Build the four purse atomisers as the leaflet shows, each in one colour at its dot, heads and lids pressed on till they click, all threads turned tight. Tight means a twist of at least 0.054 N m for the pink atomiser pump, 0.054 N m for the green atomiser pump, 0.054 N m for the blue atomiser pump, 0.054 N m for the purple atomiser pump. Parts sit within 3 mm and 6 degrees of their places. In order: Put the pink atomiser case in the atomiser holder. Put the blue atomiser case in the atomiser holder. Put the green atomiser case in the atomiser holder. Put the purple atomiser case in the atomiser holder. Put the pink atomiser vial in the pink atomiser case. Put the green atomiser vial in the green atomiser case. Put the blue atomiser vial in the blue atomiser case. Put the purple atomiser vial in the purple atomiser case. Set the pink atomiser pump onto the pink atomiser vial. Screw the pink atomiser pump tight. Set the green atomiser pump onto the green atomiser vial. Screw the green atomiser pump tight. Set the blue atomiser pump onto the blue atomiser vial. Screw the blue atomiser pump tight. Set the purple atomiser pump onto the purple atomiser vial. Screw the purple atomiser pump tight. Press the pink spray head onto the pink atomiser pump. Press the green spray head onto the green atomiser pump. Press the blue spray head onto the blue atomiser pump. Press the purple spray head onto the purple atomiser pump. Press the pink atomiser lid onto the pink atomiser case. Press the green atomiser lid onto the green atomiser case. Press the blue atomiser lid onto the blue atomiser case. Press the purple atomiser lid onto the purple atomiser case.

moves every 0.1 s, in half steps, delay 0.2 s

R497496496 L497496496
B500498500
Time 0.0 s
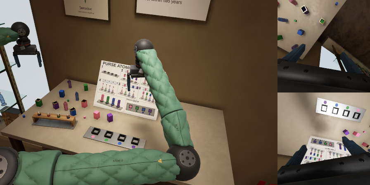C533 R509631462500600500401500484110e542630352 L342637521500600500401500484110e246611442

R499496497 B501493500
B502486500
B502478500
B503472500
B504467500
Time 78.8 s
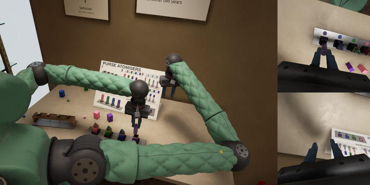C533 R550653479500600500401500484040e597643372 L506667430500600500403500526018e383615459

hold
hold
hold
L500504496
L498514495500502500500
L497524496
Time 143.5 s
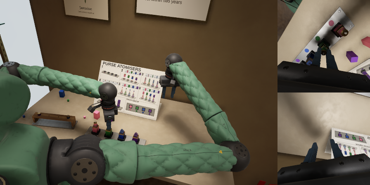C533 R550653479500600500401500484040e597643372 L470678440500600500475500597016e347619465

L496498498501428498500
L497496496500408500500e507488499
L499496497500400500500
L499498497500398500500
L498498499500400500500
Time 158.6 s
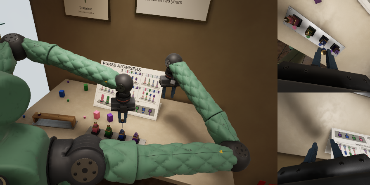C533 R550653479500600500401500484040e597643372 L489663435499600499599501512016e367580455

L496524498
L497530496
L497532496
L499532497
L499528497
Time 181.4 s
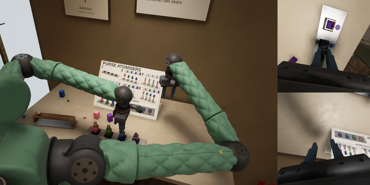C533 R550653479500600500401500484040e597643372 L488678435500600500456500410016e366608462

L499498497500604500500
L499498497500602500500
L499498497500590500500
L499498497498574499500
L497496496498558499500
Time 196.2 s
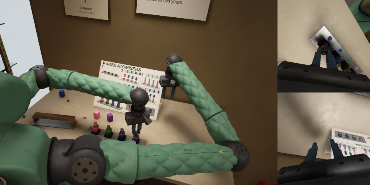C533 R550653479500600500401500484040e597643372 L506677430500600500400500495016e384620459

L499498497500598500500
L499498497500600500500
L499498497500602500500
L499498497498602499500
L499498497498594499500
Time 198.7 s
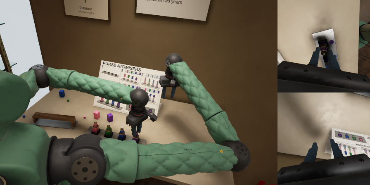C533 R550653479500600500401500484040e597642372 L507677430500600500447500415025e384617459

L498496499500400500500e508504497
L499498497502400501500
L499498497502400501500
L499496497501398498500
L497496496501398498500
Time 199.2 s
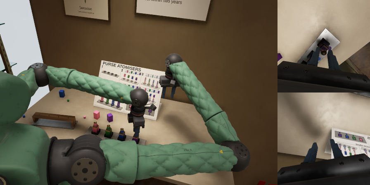C533 R550653479500600500401500484040e597643372 L507677430499600500540500408025e384614459

L496496498500398500500
L498498499500398500500
L499498497500398500500
L499496497500398500500
L499496497500398500500e509492495
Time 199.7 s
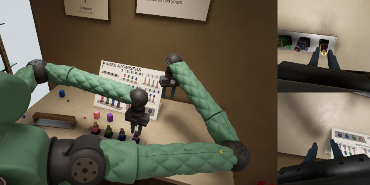C533 R550653479500600500401500484040e597643372 L506677430500600500598500481025e384609458

L499496497500398500500
L496496498500404500500
L496498498500440500500
hold
L499496497500498500500
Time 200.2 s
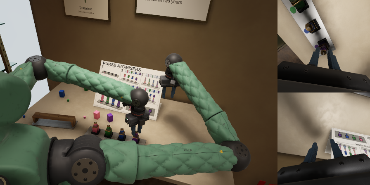C533 R550653479500600500401500484040e597643372 L506677430500600500575500566025e384605457

hold
L499496497500504500484
L499498497500522500500
L499498497500546500500
L499498497500572500500
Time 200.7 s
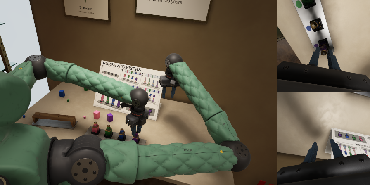C533 R550653479500600500401500484040e597643372 L507677430500600500575500566021e384605457

L497498496500590500500
L497498496500598500500
L499498497501602498500e507536504
L499498497500604500500
L498498499500604500500
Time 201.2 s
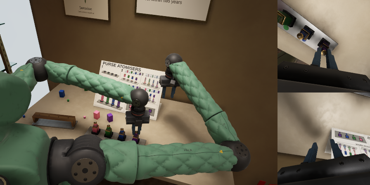C533 R550653479500600500401500484040e597643372 L507677430500600500600500495016e384610458

L499498497500602500500
L499498497500602500500
L499498497498602499500
L499498497499602497500
L497498496499600497500
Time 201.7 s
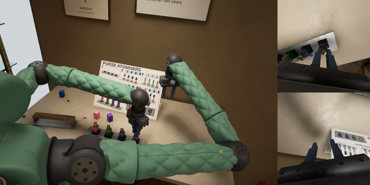C533 R550653479500600500401500484040e597643372 L507677430499600500551501414016e384614459

L497498496500602500500
L499498497500604500500
L499498497500602500500
L499498497500602500500e504526500
L499498497500604500500
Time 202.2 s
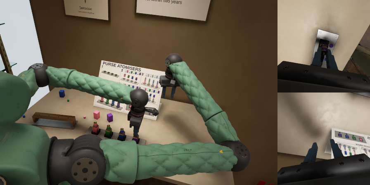C533 R550653479500600500401500484040e597643372 L507677430500600500459500409016e384617459

L499498497500602500500
L499498497500600500500
L499498497500602500500
L499498497498604499500
L499498497498600499500
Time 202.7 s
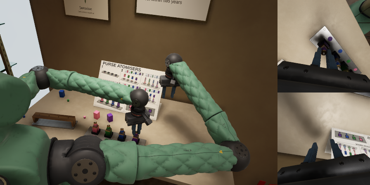C533 R550653479500600500401500484040e597643372 L507678430500600500401500484016e384620459

L498498499501602498500
L498496499501602498500
L497496496500602500500
L499498497500602500500
L499498497500596500500
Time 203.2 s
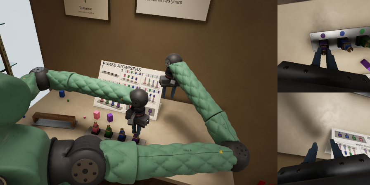C533 R550653479500600500401500484040e597643372 L506678430500600500438500578016e384622460

L499496497500558500500
hold
hold
hold
L499498497501478498510
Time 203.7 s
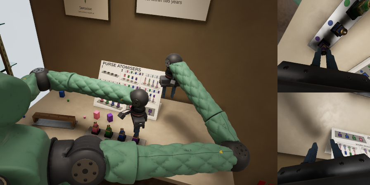C533 R550653479500600500401500484040e597643372 L507678430499600500479500598016e384623460

L499498497501452498509
L496496498500428500500e507510499
L496496498500410500500
L499498497500400500500
L499500497500400500500
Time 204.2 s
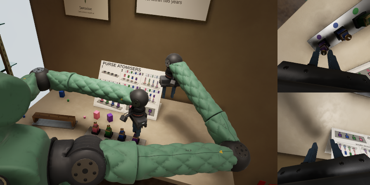C533 R550653479500600500401500484040e597642372 L507677430500600500440500580025e384622460

L499496497500400500500
L497496496501398498500
L496496498501396498500
L498496499500400500500
L499496497500400500500
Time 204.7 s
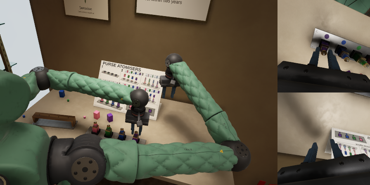C533 R550653479500600500401500484040e597642372 L506678430500600500401500486025e383620460

L499498497500398500500
L499498497500396500500
L497496496500396500500
L497496496501398498500e508504497
L498496499501400498500
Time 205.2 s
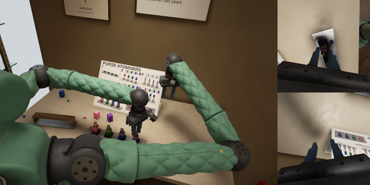C533 R550653479500600500401500484040e597642372 L507678430500600500447500415025e384617459

L498496499500398500500
L499496497500396500500
L497498496500400500500
L497498496500400500500
L498498499500398500500
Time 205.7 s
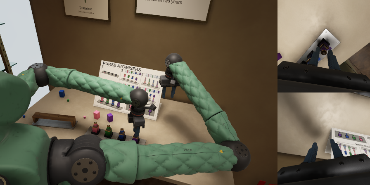C533 R550653479500600500401500484040e597643372 L507678430500600500549500413025e383615459

L499496497500400500500
L499496497500398500500
L499496497500398500500e511498496
L498496499500398500500
L496498498500400500500
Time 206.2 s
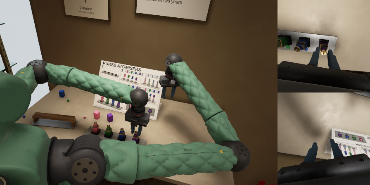C533 R550653479500600500401500484040e597643372 L507678430500600500598500482025e384611458

L497498496500400500500
L499496497500406500500
L499496497500442500500
L499498497500480500500
hold
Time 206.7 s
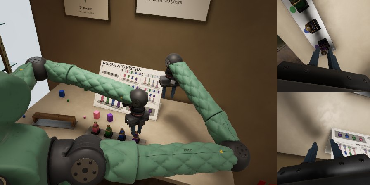C533 R550653479500600500401500484040e597643372 L507677430500600500575500566025e384606458

L496496498500500500500
hold
L499496497500504500484
L499498497500522500500
L499498497500546500500
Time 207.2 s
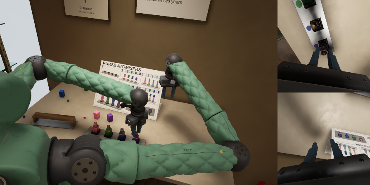C533 R550653479500600500401500484040e597643372 L506678430500600500573500569025e384606458

L498498499500572500500
L499498497500592500500
L499498497500600500500
L499498497501602498500
L499498497501600498500
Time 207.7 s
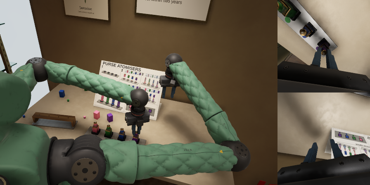C533 R550653479500600500401500484040e597643372 L506678430499600499599501514016e384610458

L499498497501604498500e508534502
L499498497500602500500
L499498497500600500500
L499498497499602497500
L499498497499604497500
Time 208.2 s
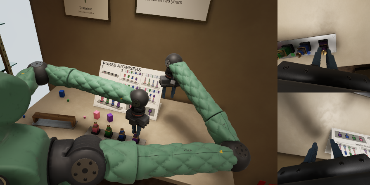C533 R550653479500600500401500484040e597643372 L507678430499600500568501426016e384615459

L499498497500602500500
L499498497500602500500
L499498497500602500500
L497498496500602500500
L497498496498602499500
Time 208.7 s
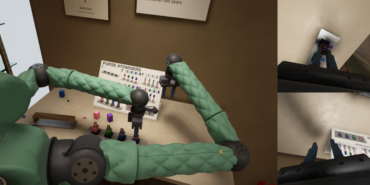C533 R550653479500600500401500484040e597643372 L507678430500600500477500403016e384617459

L499498497498604499500
L499496497500602500500
L499496497500602500500
L499498497500602500500
L499498497500602500500e507522499
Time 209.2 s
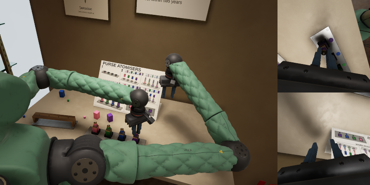C533 R550653479500600500401500484040e597643372 L507678430500600500407500464016e384620459

L497498496498600499500
L499498497498602499500
L498496499500602500500
L499496497500600500500
L499498497501600498500
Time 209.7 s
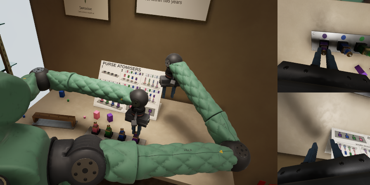C533 R550653479500600500401500484040e597643372 L507678430500600499419500558016e384623460

L499498497501596498500
L497496496500560500500
hold
hold
hold
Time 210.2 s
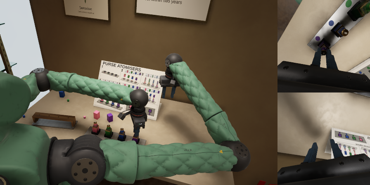C533 R550653479500600500401500484040e597643372 L506678430500600500479500598016e384623460

L499498497500478500510
L499498497500452500509
L498496499500428500500
L498496499500408500500e503510499
L496498498501402498500
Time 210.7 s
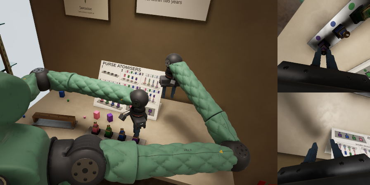C533 R550653479500600500401500484040e597643372 L507678430500600500455500589025e384622460

L497498496501398498500
L499496497500398500500
L499496497500398500500
L499496497500400500500
L498498499500400500500
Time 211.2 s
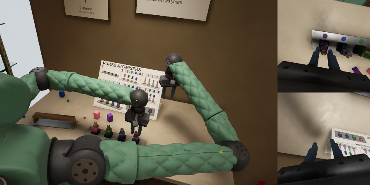C533 R550653479500600500401500484040e597643372 L507678430500600500401500515025e384621459

L498498499500398500500e510506498
L497496496501398498500
L497496496501400498500
L499498497500398500500
L499496497500398500500
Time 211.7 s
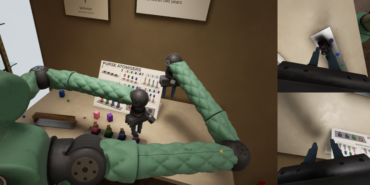C533 R550653479500600500401500484040e597642372 L506678430500600500439500421025e384619460

R499496497 L499498497500398500500
L498496499500398500500
L496496498500400500500
L497498496500396500500
L499498497500396500500
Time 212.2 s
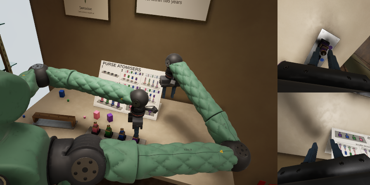C533 R550653479500600500401500484040e597642372 L507678430500600500521500402025e384616459

L499496497502400501500
L498496499502400501500e509496495
L499496497500398500500
L499496497500396500500
L498496499500398500500
